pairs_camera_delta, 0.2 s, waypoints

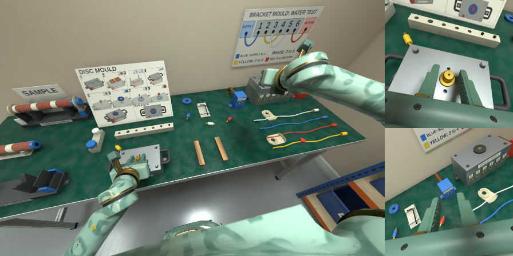R 289 -177 489, 15 -27 95, 98 16 -11, 30. L -221 122 521, -17 -26 95, 98 -16 13, 34. Base. Head -12 51. Camera 561, 0 -63 -78

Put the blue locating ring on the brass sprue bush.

R: position x=+0 y=+0 z=+0 | L: position x=-3 y=-13 z=-15
